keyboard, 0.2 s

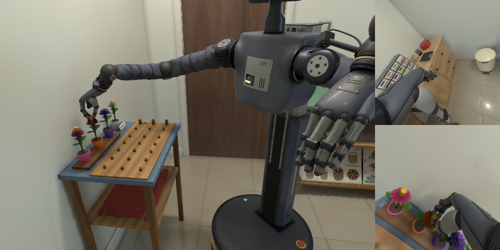R -456 403 997, -5 100 -1, -100 -5 8, 6, tips 15 36 124, 24 59 125, 6 57 124, -10 43 56, -22 42 51. L 227 228 357, 0 100 0, 85 0 53, 96, tips 15 12 123, 21 -106 124, 4 -106 125, -13 -107 122, -28 -104 102. Base. Camera 588, -2 43 90, 100 5 0

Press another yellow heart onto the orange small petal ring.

R> f1 x6
